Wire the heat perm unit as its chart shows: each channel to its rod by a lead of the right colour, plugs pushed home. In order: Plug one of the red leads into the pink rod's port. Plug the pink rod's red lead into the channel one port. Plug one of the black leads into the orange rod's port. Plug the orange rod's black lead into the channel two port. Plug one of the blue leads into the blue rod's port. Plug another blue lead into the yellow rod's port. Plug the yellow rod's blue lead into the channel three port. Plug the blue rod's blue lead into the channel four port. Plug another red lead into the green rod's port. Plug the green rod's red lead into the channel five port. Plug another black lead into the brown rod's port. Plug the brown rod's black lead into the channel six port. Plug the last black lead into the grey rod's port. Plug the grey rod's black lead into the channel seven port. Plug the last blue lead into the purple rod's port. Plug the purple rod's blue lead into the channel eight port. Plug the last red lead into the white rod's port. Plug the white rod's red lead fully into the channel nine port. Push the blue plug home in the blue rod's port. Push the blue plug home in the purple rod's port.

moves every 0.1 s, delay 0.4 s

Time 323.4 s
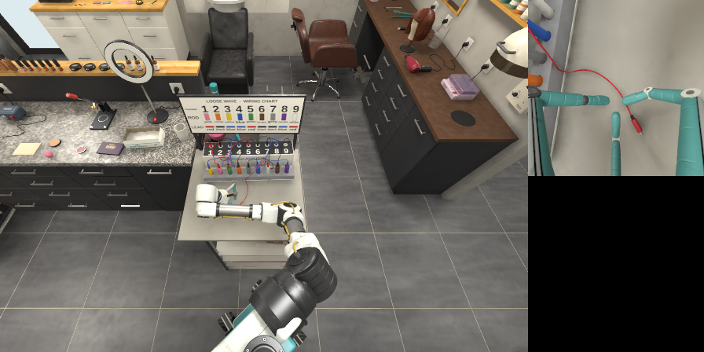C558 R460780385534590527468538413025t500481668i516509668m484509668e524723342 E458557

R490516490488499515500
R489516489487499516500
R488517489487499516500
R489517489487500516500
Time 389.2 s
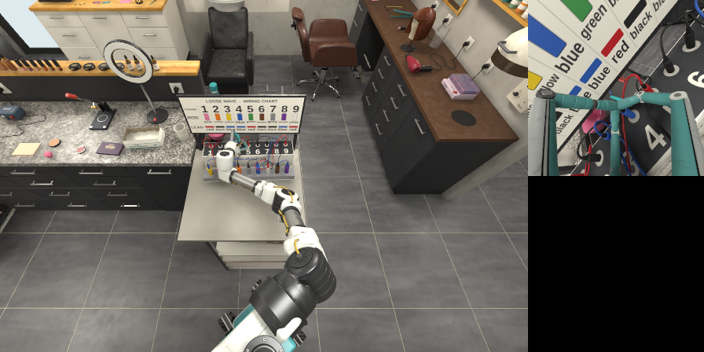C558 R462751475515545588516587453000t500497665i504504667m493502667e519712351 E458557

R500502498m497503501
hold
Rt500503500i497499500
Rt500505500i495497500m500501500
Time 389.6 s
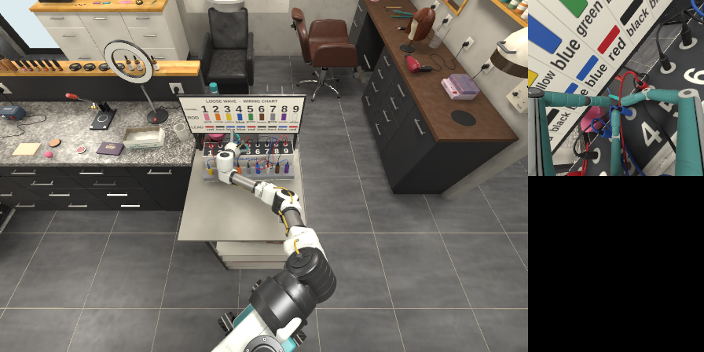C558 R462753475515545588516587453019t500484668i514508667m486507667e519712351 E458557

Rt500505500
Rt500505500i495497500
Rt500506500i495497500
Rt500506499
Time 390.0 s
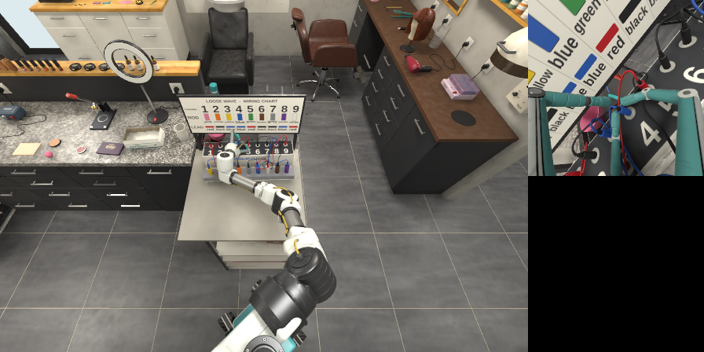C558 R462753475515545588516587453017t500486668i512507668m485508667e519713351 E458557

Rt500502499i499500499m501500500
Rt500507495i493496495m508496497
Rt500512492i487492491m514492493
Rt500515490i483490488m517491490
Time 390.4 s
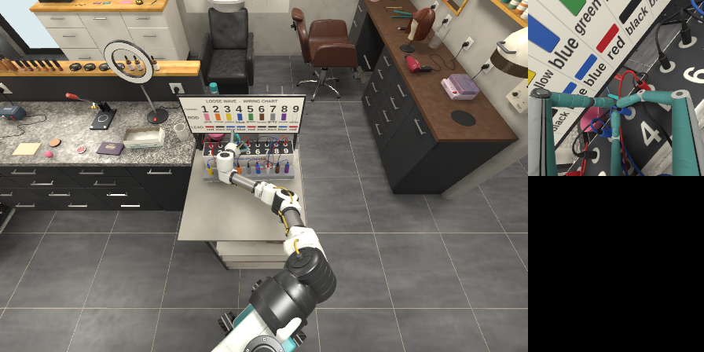C558 R462753475515545588516587453010t500491669i507504668m485508667e519712351 E458557

Rt500514491
Rt500513492i485491490
hold
hold
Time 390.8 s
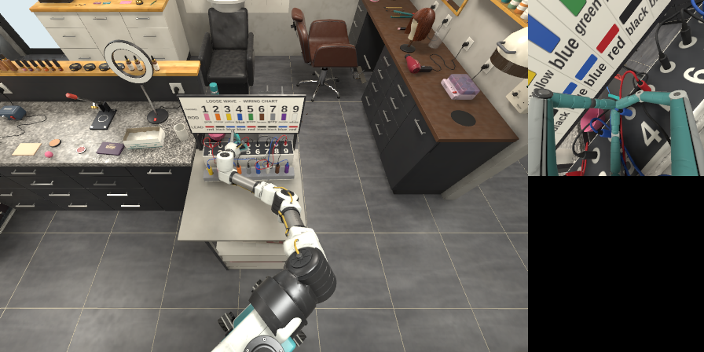C558 R462753475515545588516587453000t500494666i504502666m491504665e519712351 E458557

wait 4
Rt500511494i488493492m511495495
Rt500502498i497498497m504499499
Rt500492501i508504500m496503502
Rt500489502i511507501m494505503
Rt500489503i511507502m493506503
Ri506504502m494506503
Rt500499501i502501501
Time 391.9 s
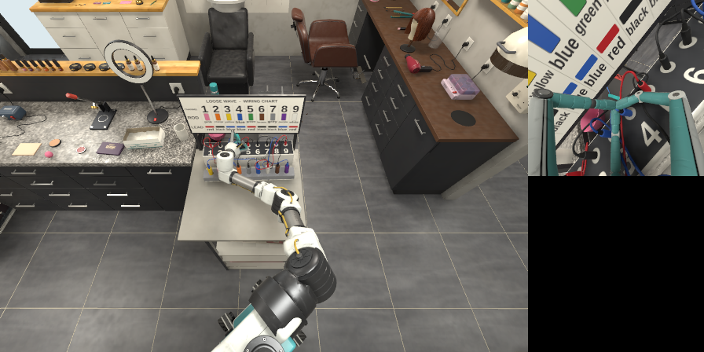C558 R462753475515545588516586453000t500495665i503502666m492504664e519712351 E458557

Rt500501500m497504502
Ri499499500m498504502
R500498497
Rm499503501
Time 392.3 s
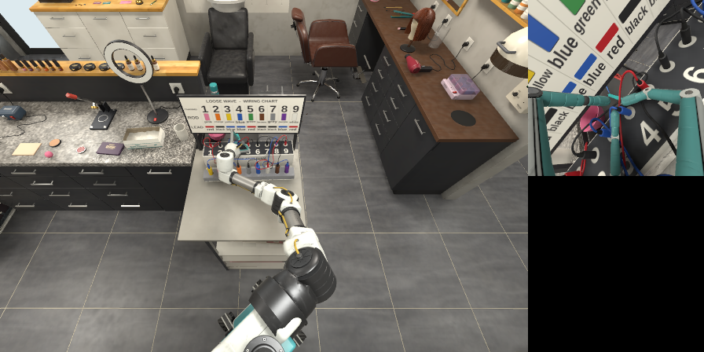C558 R462754475515545588516586453022t500482668i515509668m485507667e519712351 E458557

R499499496
R499499496m500502500
hold
hold
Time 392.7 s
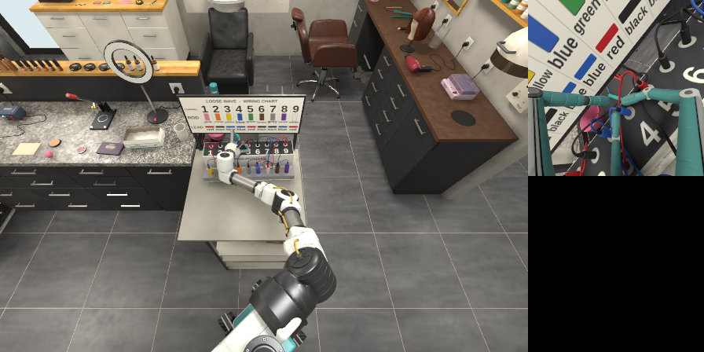C558 R462753475515545588516587453022t500483668i515508668m484509668e519713351 E458557

hold
R500499497m500502500
R499498497t500503500i497499500m500501500
Rt500505500i495497500m500500499
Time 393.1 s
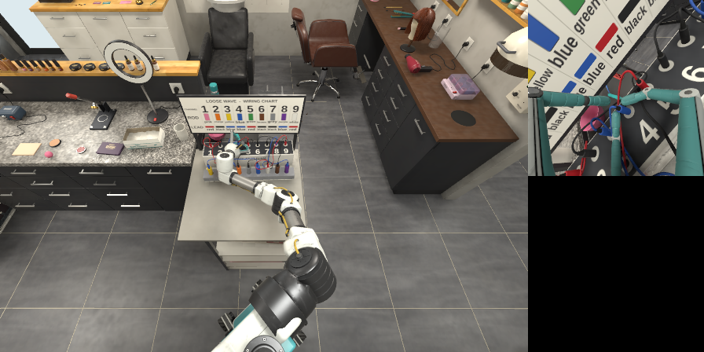C558 R461754474515545588516587453022t500483668i514508668m485509668e519713351 E458557

Rt500505500
R500498498t500505500i496497500
Rt500505500i495497500
Rt500506500
Rt500506499i495498500
Rt500504497i496498497m504498499
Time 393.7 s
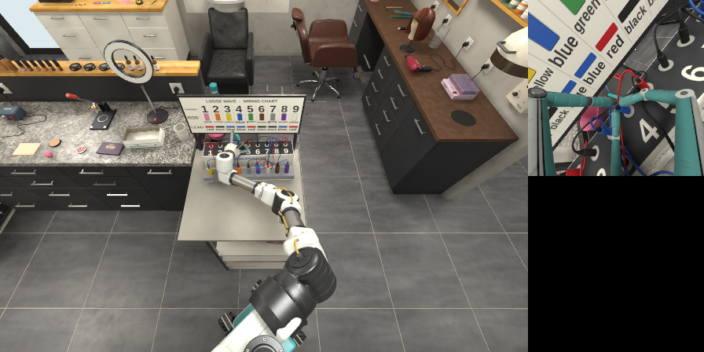C558 R461754474515545588516587453015t500487668i510506668m485508667e519713351 E458557

Rt500510493i489494493m511494495
Rt500515489i484490488m517491491
Rt500515490i484490488m515492491
Ri484491489m514494492
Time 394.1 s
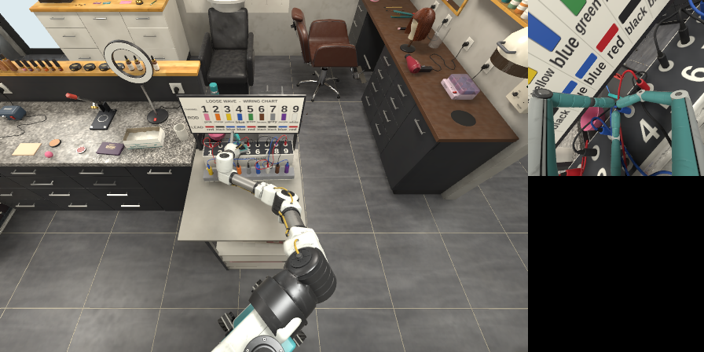C558 R461753474515545588516587453009t500491669i506504669m485508667e519713351 E458557

Ri484491490
Rm513494493
hold
hold
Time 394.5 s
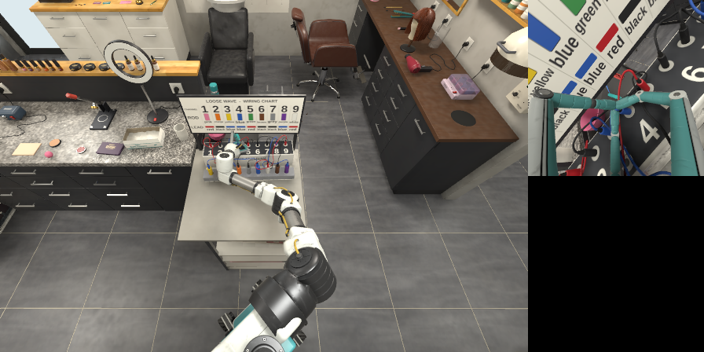C558 R461753474515545588516587453000t500495665i504502666m491504664e519713351 E458557

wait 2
R501499499
R501499500
R502499502
R502499503
R503499503
R502499502
R502499501
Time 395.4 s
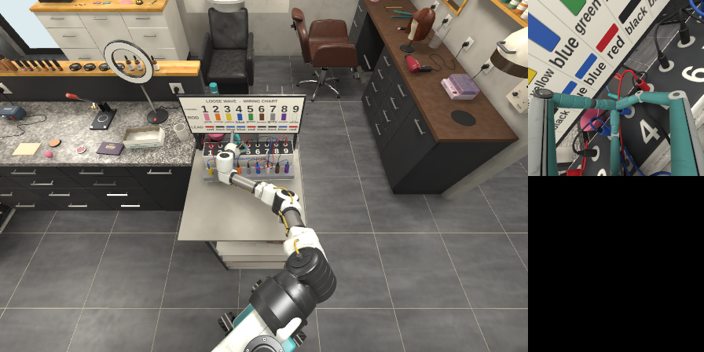C558 R461753474515545588516587453000t500495665i504502666m491504664e519713351 E458557

hold
hold
R501497499
R501496499
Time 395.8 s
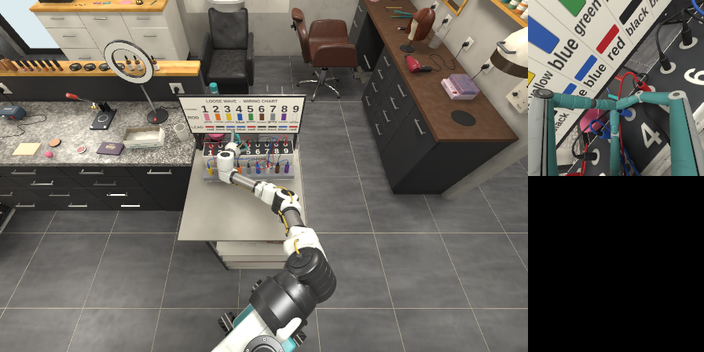C558 R462753476515545588516586453000t500495665i504502666m491503664e519712351 E458557

R501494499
R501492498
R500490498t500511494i487491491m511495495
R500489498t500506497i492494495m507498498
R500489498t500507496i491493494m508497497
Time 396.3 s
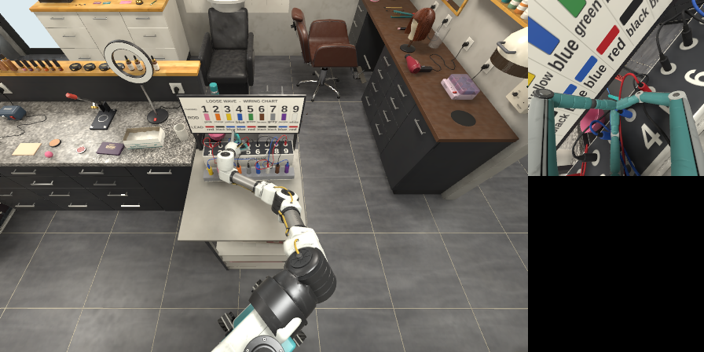C558 R462753476515546588516586452000t500496665i503503666m491503664e519712351 E458557

R500488498t500509495i489491492m510495495
R500488497t500510494i487489490m511493493
R500488497t500511493i486488488m513491492
Rt500511493i485487487m514490491
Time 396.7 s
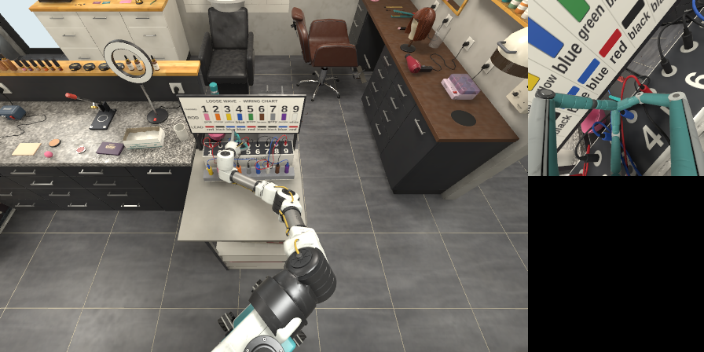C558 R463751475515545588517586453000t500497665i502504667m491505665e520712351 E458557

Rt500509494i487488489m512492493
Rt500505498i491491494m507495497
R499500499t500504499i493492495m505497498
hold
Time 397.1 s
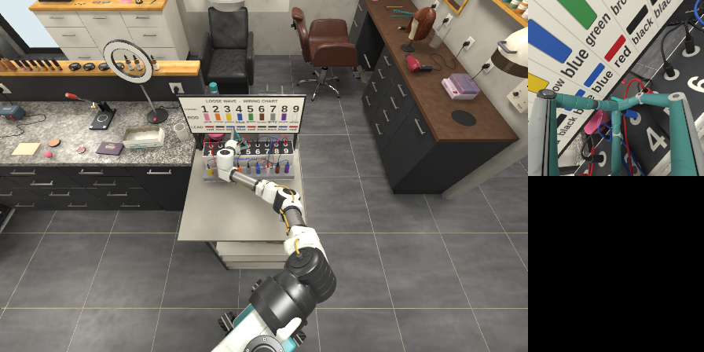C558 R462748475515545588516587453000t500498665i502505667m492505665e520711351 E458557

hold
hold
Rm506497497
hold
